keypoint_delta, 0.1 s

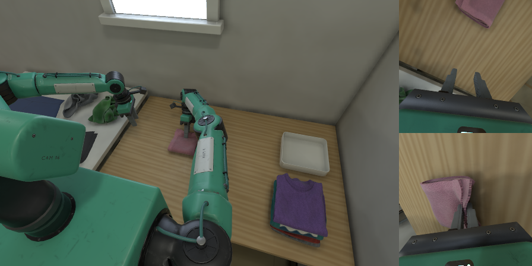R -112 851 693, -14 88 -46, 21 48 85, 8. L -339 698 669, 10 99 -4, 6 -5 -100, 38. Base. Camera 871, -4 77 64, 100 5 0

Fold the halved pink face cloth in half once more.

R499494495504504507502499499 L500500500 B500500500
